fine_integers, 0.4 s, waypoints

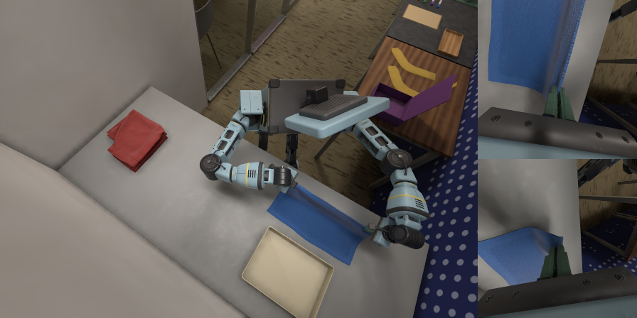R 412 -51 901, -17 43 -89, -76 51 40, 4. L 640 275 903, -26 -6 -96, -81 56 18, 3. Base. Camera 749 -358 1907, -42 5 -90, 3 100 4
41233,-5082,90124,-13439,26975,7415,377,63984,27531,90294,13684,-25378,-995,323,0,0,0

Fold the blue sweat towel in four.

42222,-5820,90161,-14370,27822,6322,391,65451,26667,90470,14074,-26649,-1269,367,-16,11,5
